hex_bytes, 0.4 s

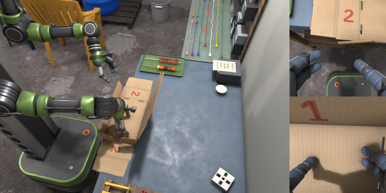R -120 883 528, 22 97 -6, -13 -3 -99, 81, tips 0 -49 145, 12 49 147, -12 50 146. L -207 824 786, 39 90 -17, -27 -6 -96, 58, tips 0 38 146, 12 -37 147, -12 -37 147. Base. Camera 1684, -3 79 61, 100 4 0

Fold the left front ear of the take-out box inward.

7F47FC8117F47F07F75268007E680C8008008008008008007F88027F58008008008AE8008008008008008008008008007FB7FE7FF
